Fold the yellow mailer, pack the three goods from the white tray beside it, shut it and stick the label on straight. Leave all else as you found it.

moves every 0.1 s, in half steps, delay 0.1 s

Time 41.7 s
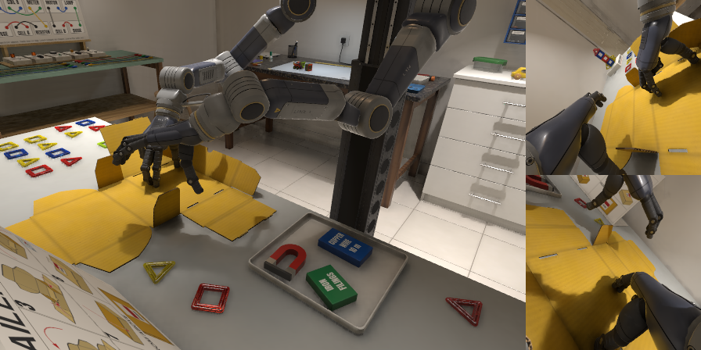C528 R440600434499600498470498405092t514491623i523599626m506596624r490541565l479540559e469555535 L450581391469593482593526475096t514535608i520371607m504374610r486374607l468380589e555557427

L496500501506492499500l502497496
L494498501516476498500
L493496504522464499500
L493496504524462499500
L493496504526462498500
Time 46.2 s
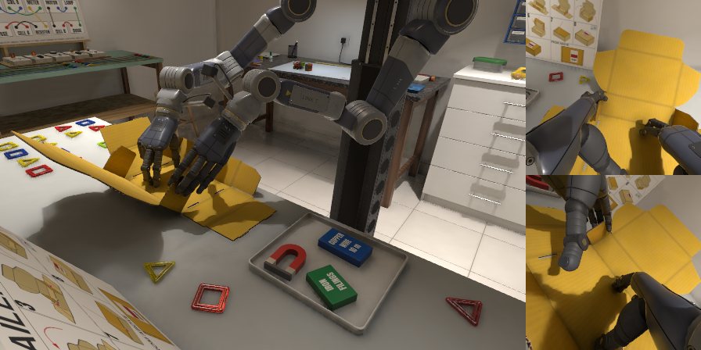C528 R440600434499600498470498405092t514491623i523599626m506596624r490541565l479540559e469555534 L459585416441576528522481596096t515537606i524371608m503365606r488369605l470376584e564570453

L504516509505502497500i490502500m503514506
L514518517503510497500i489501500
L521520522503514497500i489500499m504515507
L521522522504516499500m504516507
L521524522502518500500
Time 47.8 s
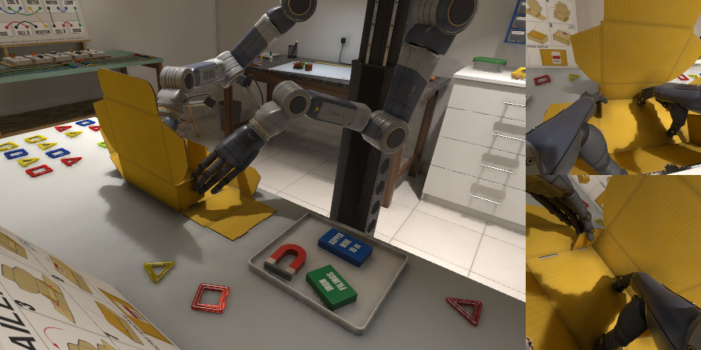C528 R440600435499600498470498405091t514492623i523599626m506597624r490541565l479540559e469555534 L472590424450577539550489586096t515537606i521375610m500365605r488369605l470376584e579576454

L492518508509502496500t500498501i497494496m506511506r500504503l501502503
L488520511509500496500t500493504i499499500m504508505
L486522511509498496500t500485509i499505503m503510505
L485520507507496496500t501477513i497512506m503512507
L489520507505498497500t501482510i496509505r500502502l501502502
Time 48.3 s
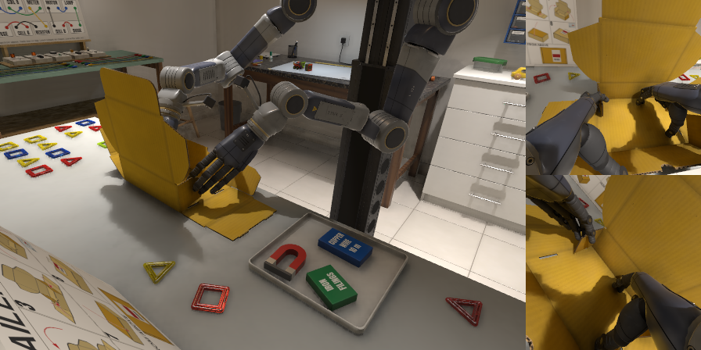C528 R440600435499600498470498405091t514492623i523599626m506597624r490541565l479540559e469555534 L471591425449577538548488587096t515530610i525376611m501367606r488373607l470378587e579576454

L493518504502500500500t501482508i495509504m503510505r500504503l501503503
L493522506500500500500t500488506i496504502m503507504r500503503
L491524506498498500500t500491505i496502501r500503503l501502503
L490524502496498501500t499497502i496497499m503502502
Lt499501499i496495498m503501501
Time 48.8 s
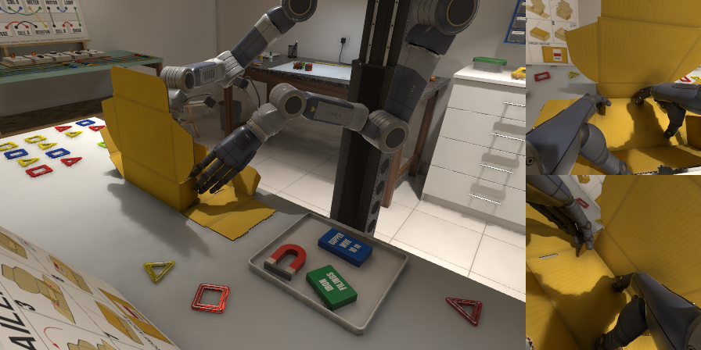C528 R440600435499600498469498405091t514492623i523599626m506597624r490541565l479540559e469555534 L470592427447577537547490588096t516522616i525385616m501375610r487377611l471381590e579576455

Lt499505497i496493497m503500501
Lt499504497
Lt499498502i495500501m503504505r500505503l500502502
Li495502501
Lt501497502i495501501
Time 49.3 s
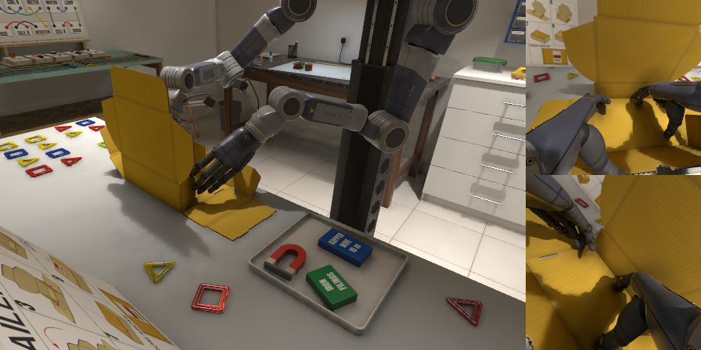C528 R440600435499600498470498405091t514492623i523599626m506597624r490541565l479540559e469555534 L469593427446577535546493588096t514527614i526380615m500374611r488379613l472384593e580577455

Ll500501501
Lt500499500r500501501
Li497499500
L497514495507500494500t500501499i497498499r500498499l500499499
L496512491509500494500t499500500i494498499m504502502r500497498l500498498
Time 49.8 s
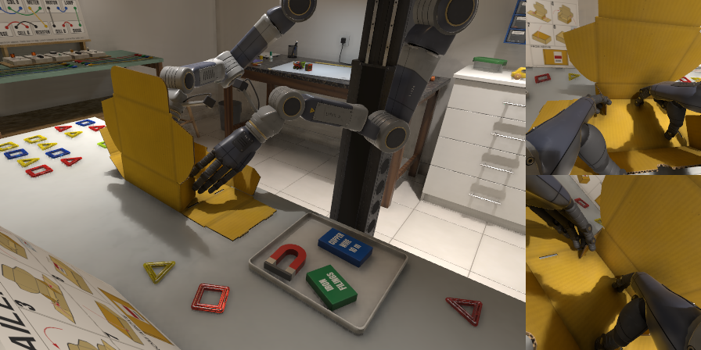C528 R440600435499600498470498405091t514492623i523599626m506597624r490541565l479540559e469555534 L469593427446577534546493588096t516526615i527382616m500376613r488383616l472386595e580577455

L493510489509498494500t499496502i493500500m503501500r499500500l500501500
L495508487509498494500t500491505i493502501m503502501r500499500l500499499
L495508487509498496500t501484506i493505502m503504501r500502502l499500500
L495510485t501476507i493509503m503506502
L495512485505496497500t501470506i494512503m503507502
